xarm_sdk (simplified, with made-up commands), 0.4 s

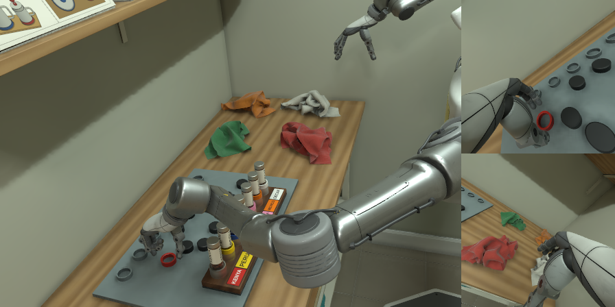R 471 -399 1102, 0 0 -100, 100 0 0, 104, tips 9 -10 133, 25 112 135, 7 113 135, -11 113 131. L 713 463 849, 0 0 -100, -99 -14 0, 55, tips 13 -15 134, 26 -86 136, 7 -87 135, -11 -43 71. Base. Camera 64 1085 1602, 48 -73 -49, -86 -49 -12
right.set_servo_cartesian([470.8, -398.8, 1102.2, -179.9, -0.1, 90.0])
right.set_gripper_position(850)
right.move_thumb(8.8, -10.0, 133.1)
right.move_index(24.9, 112.2, 134.9)
right.move_middle(6.5, 112.7, 135.3)
right.move_ring(-11.4, 113.1, 131.3)
left.set_servo_cartesian([712.9, 462.6, 849.1, -179.9, 0.1, -81.7])
left.set_gripper_position(455)
left.move_thumb(12.7, -14.9, 133.9)
left.move_index(25.5, -86.5, 135.5)
left.move_middle(7.0, -86.7, 135.1)
left.move_ring(-10.7, -43.4, 71.3)
base.move(0.0, 0.0, 0.0)

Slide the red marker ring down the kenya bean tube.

right.set_servo_cartesian([470.8, -398.5, 1102.2, -179.9, -0.1, 90.0])
left.set_servo_cartesian([714.3, 462.7, 828.1, -179.9, 0.1, -81.7])
left.set_gripper_position(265)
left.move_thumb(15.0, -26.8, 133.9)
left.move_index(25.6, -75.9, 135.6)
left.move_middle(6.9, -74.9, 135.1)
left.move_ring(-10.7, -43.6, 71.3)
base.move(-0.1, 0.1, 0.0)
